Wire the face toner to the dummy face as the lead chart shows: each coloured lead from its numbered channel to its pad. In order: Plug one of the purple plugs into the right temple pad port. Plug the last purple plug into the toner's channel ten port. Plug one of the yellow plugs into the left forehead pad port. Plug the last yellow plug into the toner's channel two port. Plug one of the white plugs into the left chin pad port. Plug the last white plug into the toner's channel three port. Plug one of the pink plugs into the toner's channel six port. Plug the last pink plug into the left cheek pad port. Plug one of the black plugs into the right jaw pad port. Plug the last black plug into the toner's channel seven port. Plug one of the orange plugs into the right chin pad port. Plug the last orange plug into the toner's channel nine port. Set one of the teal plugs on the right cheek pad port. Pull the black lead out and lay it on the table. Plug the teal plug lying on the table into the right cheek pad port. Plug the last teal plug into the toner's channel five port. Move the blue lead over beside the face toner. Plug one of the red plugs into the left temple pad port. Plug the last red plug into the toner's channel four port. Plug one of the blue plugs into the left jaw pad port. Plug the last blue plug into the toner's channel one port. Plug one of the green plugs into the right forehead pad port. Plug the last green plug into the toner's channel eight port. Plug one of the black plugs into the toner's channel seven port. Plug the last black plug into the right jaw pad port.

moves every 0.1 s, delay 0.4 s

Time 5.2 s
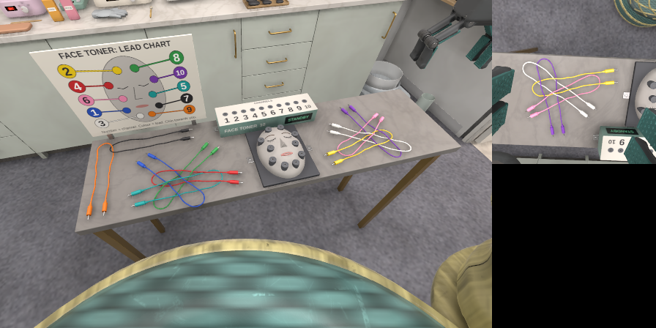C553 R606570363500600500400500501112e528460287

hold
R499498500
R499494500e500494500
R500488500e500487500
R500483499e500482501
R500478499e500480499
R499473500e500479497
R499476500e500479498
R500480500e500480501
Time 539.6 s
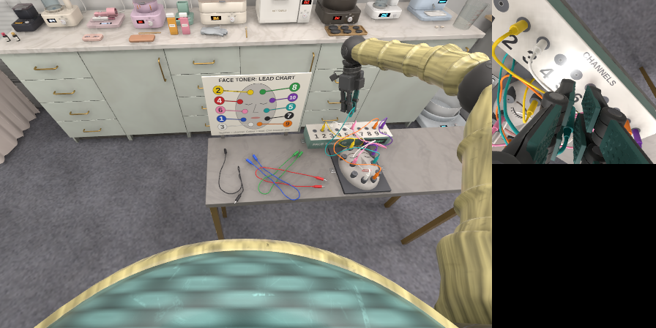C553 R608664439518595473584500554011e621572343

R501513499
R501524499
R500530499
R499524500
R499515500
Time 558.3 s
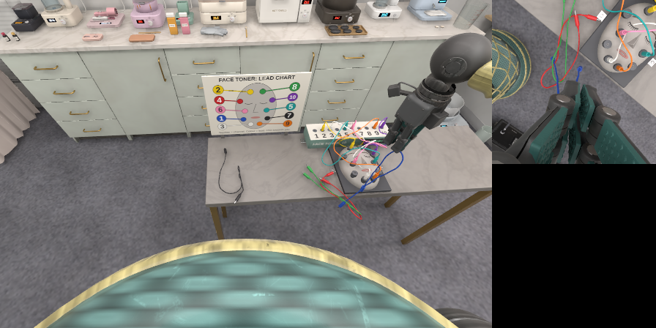C553 R598619350500600500591500542003e678563260

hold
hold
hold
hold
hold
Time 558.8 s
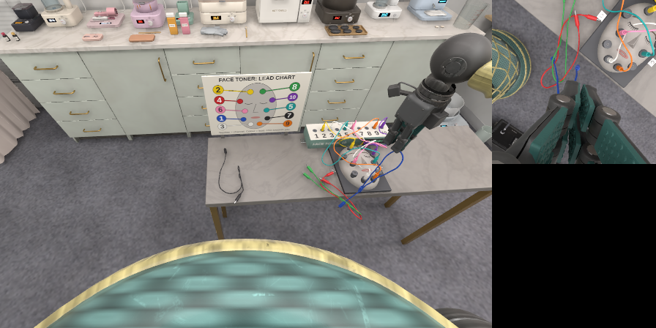C553 R598619350500600500591500542003e678563260

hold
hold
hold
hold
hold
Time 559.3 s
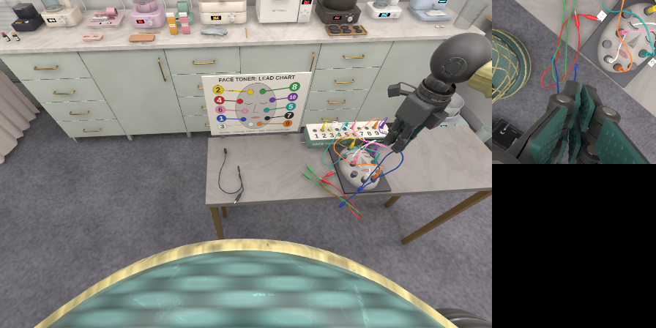C553 R598619350500600500591500542003e678563260

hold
R494499503
R488498506
R483497509
R480497510
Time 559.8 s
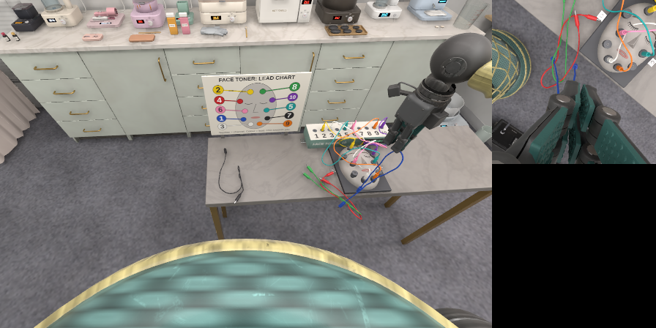C553 R598619350500600500591500542003e678563260

R477497512e491489525
R475496513e489490528
R474496514
R473497514
R471498515
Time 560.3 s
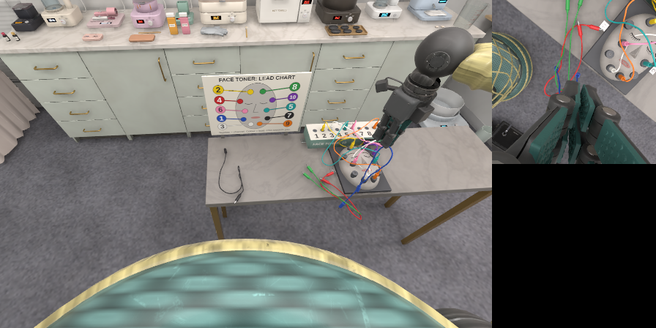C553 R591618354500600500591500542003e676559268

R469498517
R471499517
R473500516
R474500514
R474500515e482494526
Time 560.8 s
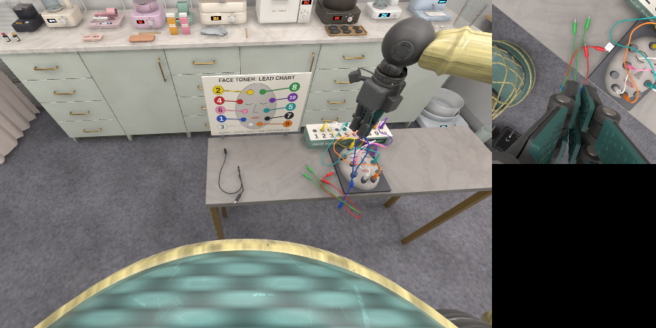C553 R576617363500600500591500542003e669553284

R472500517e480496528
R470501518
R471501517
R473501515
R477501513
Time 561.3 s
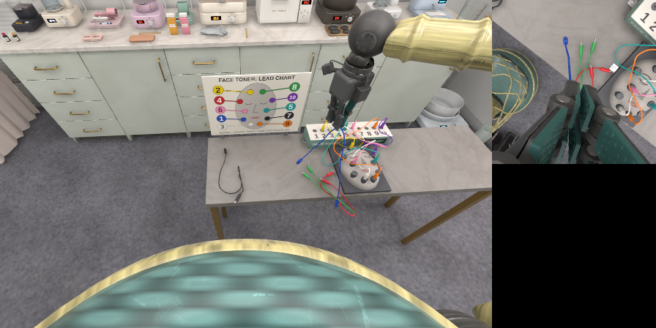C553 R560617373500600500591500542003e657546303

R481501511
R487500508
R492500505
R496499502
hold
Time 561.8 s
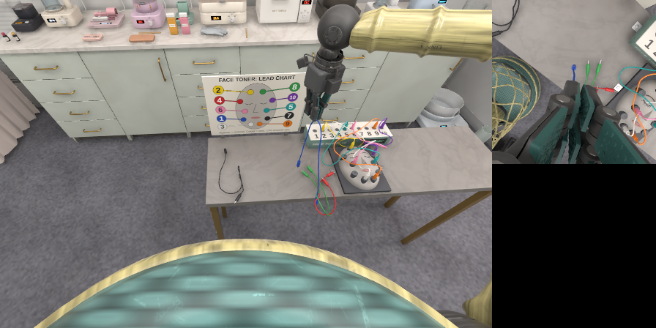C553 R547618382500600500591500542003e646543316

hold
hold
hold
hold
hold
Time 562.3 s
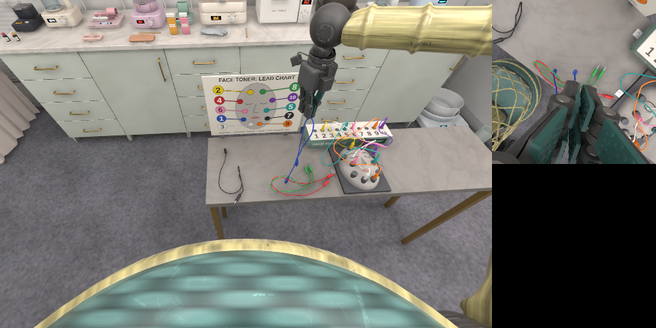C553 R545618383500600501591500542003e644543318

hold
hold
hold
hold
hold
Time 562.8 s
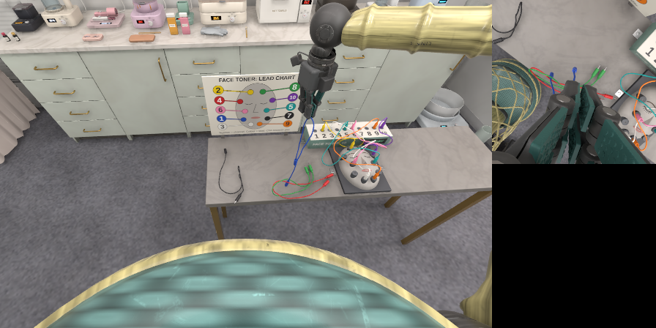C553 R545618383500600501591500542003e644543318

hold
hold
hold
hold
hold
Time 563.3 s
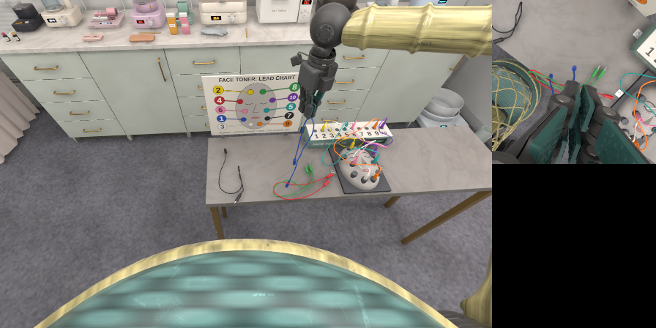C553 R545618383500600501591500542003e644543318

hold
R496499505
R493498511
R489497517
R487496521e484500515
R486496523e483501516
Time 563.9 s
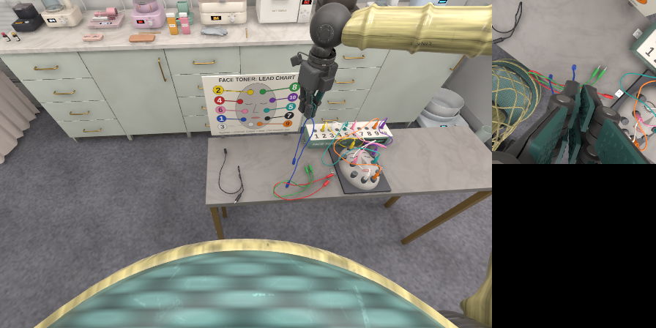C553 R545618383500600501591500542003e644543318

R487496524
R486496524
R485495525
R486496522
R488496519
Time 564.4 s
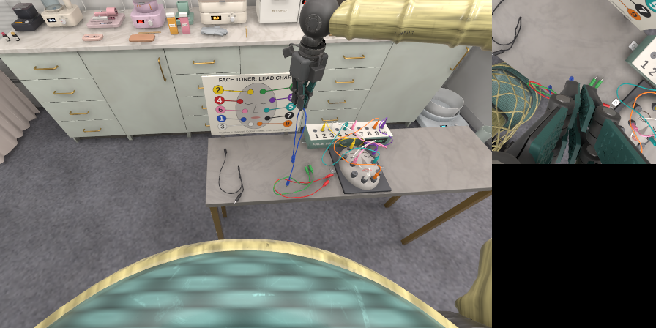C553 R539616394500600500591500542003e635542326

R491497515
R493497512
hold
hold
hold
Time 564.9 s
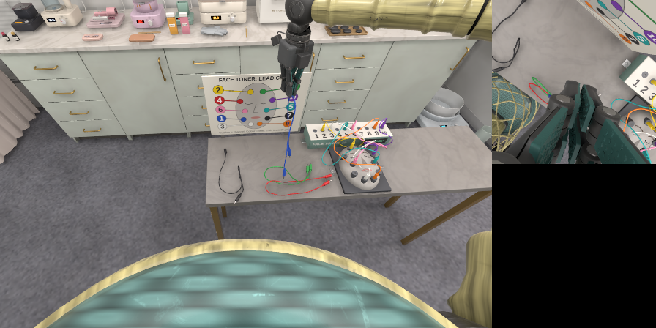C553 R532614406500600500591500542003e626541333

R500499500
hold
hold
hold
hold
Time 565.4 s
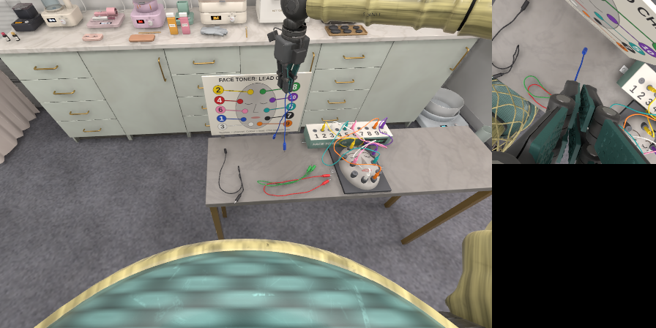C553 R531613408500600501591500542003e625541334

hold
hold
hold
hold
hold
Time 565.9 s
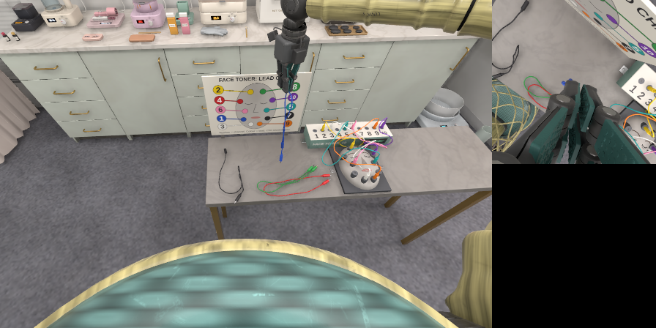C553 R531613409500600501591500542003e625541335

hold
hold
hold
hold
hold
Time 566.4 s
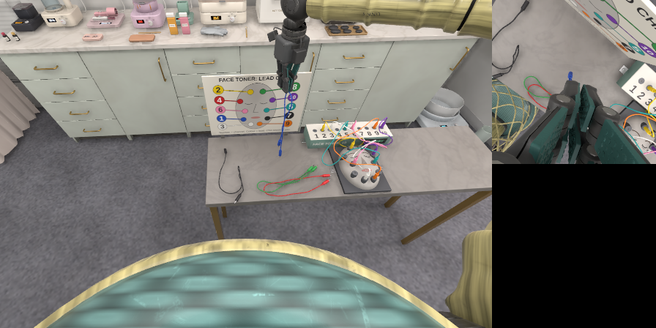C553 R531613409500600501591500542003e625541334

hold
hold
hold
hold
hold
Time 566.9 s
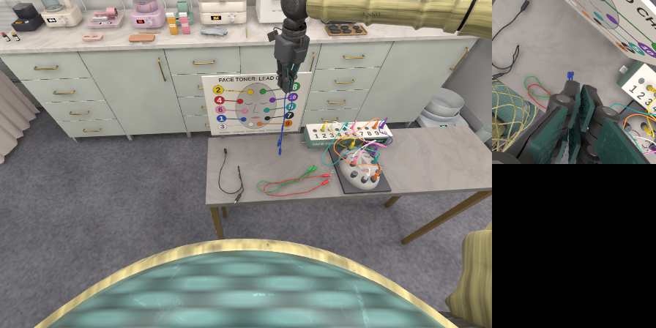C553 R531613409500600501591500542003e625541334

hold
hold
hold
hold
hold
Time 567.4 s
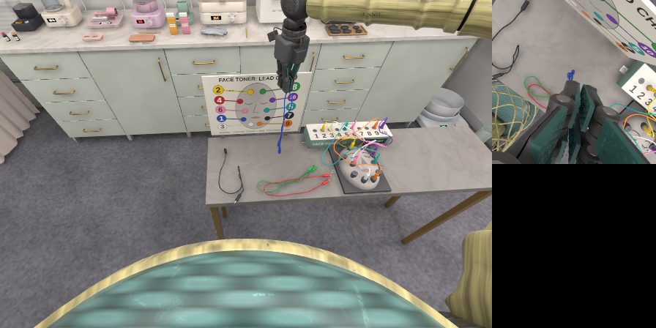C553 R531613409500600501591500542003e625541334

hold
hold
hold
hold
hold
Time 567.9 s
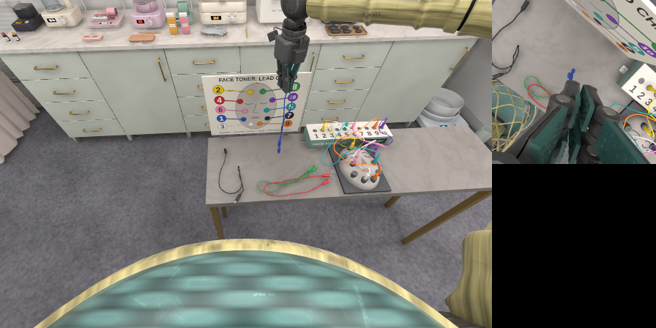C553 R531613409500600501591500542003e625541334

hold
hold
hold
R492500502502501501500
R483499505505502502500
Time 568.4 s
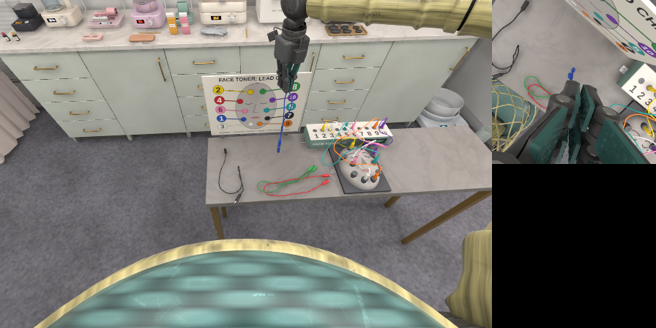C553 R531613409500600501591500542003e625541334

R477499506508503503500
R474498507510504505500e496501503
R470498508512505505500e493501505
R467499509512507505500
R463500511512507505500
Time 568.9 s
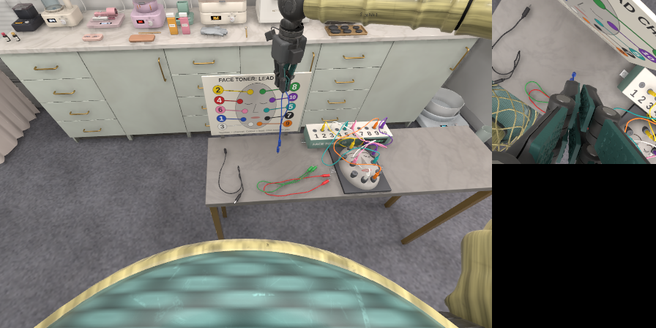C553 R528613410498600504591500541003e623540335

R459501511513507505500
R458503511512507504500
R461507510510507503500
R471519508507507502500e474507515
R483531503503507501500e482514513
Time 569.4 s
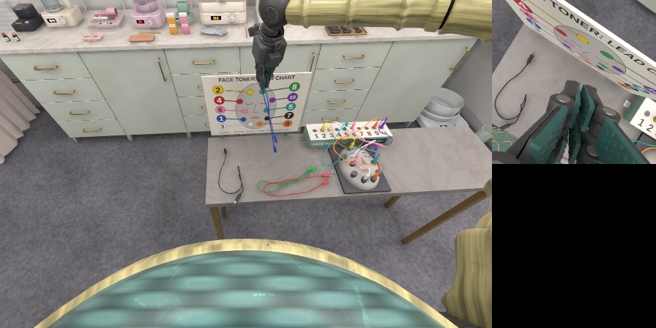C553 R509613416492596527595500530003e614539340

R499536491501508500500e494514507
R511535480501508500500
R520532475500507500500
R525531478499507500500
R528532486500507500500
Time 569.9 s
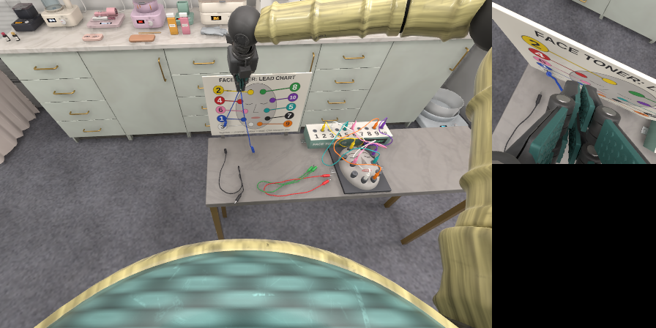C553 R494621420493591540598500518003e604541347

R530534492500507500500
R531533496499506500500
R531532498499504500500
R531531499500503499500e521518492
R531532499
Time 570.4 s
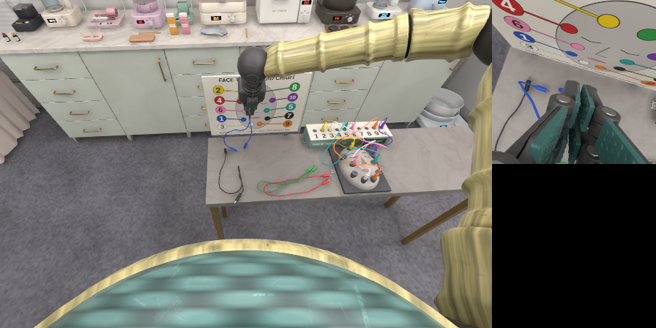C553 R506641409498591541600500503003e613549344

R531532500500501500500
R531532500
R531532500
R531532500
R530532500
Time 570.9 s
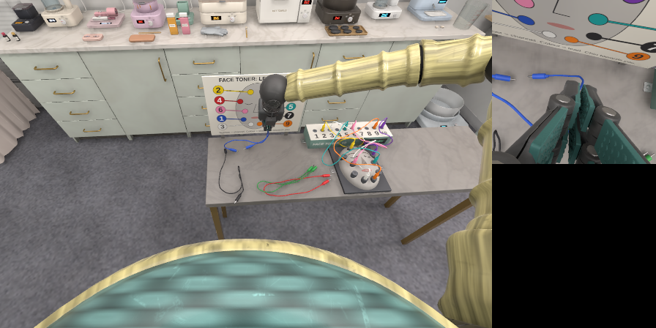C553 R523658408501591541600500497003e624558340

R531531500
R530531499
R529529500
R526528499e513518490
R523524500
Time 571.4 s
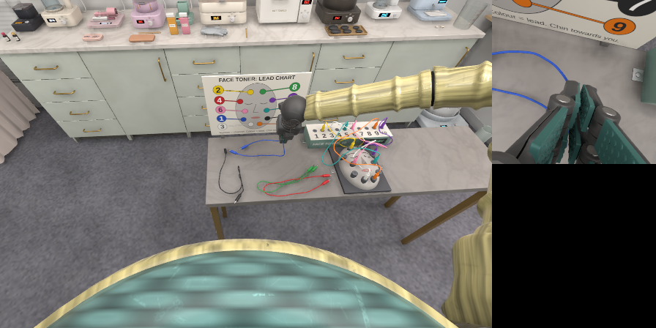C553 R539675408501591540600500497003e631565335

R520521500
R518517500
R514515499
R511511499501500500519
R506506499
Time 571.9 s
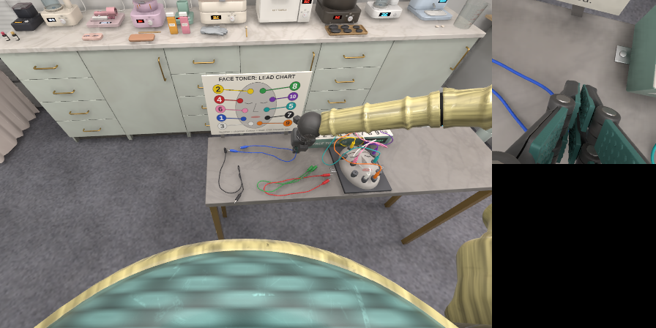C553 R555691408501591541600500497003e639574329

R502501500500500500500
hold
R499498500
R499493500
R500485500500500500508
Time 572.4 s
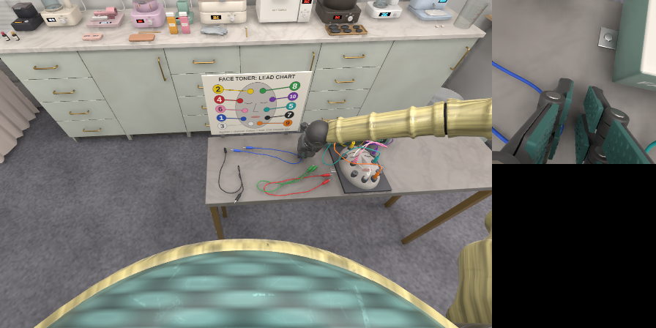C553 R561697408501591541600500497021e641577327

R500476500
R499468499500500500518
R498465499
R499468500
R500481500
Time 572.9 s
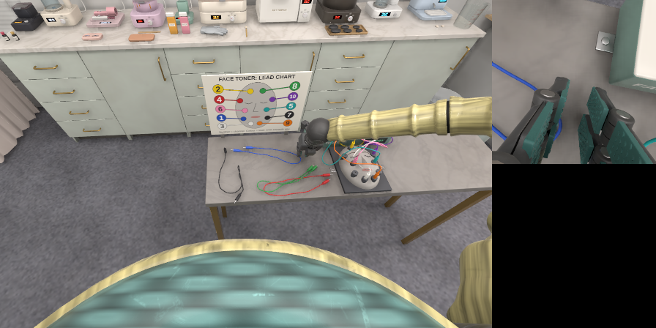C553 R561694408501591541600500497026e642575326

R500493501
R500500500
hold
R499499498500500500540
R494493491500501500540
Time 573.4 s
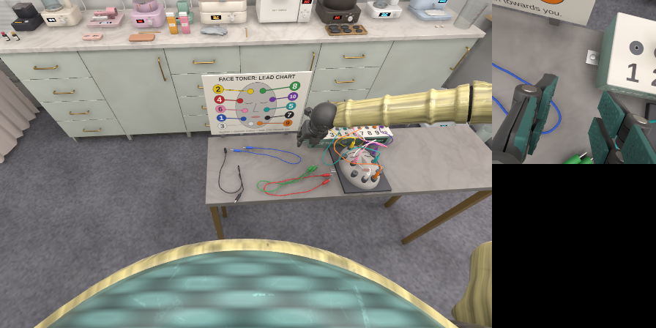C553 R561678408501591541600500497044e645566323

R490486483500504500540
R485481474500508499540
R482479468500513499540e499496501
R481480465500516499540
R482482465501517500540
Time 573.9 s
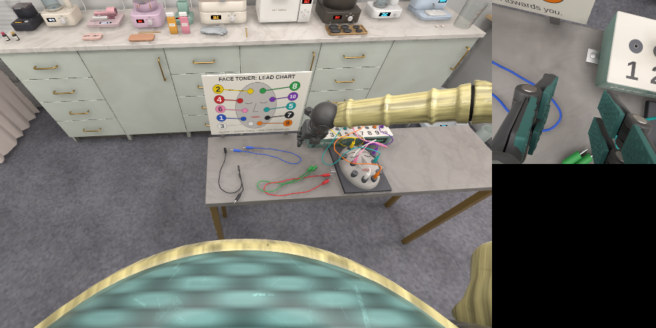C553 R560676405501591541600501495044e645564322

R482484467504516499523
R483484467507515497500
R483486467508515496500
R482487467508515495500
R481489467508515494500
